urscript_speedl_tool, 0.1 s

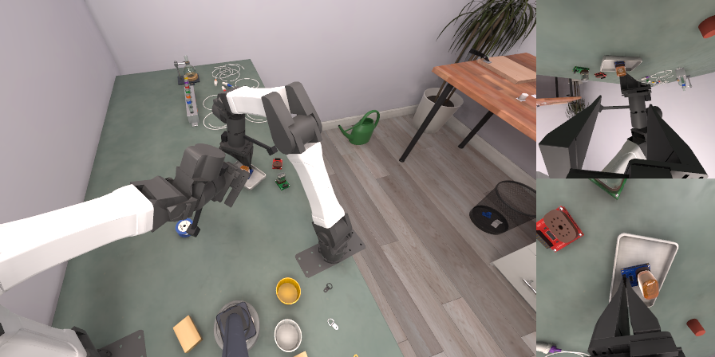R -69 612 552, -7 99 -7, -34 -9 -94, 4. L -128 498 384, 20 55 81, -85 -33 42, 75. Camera 640, 0 78 63, 100 0 0

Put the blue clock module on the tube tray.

speedl(in_tool([0.000, 0.000, 0.000, 0.00, 0.00, 0.00]), a=5) # right
rq_move(255) # right
speedl(in_tool([0.000, 0.000, 0.000, 0.00, 0.00, 0.00]), a=5) # left
rq_move(0) # left
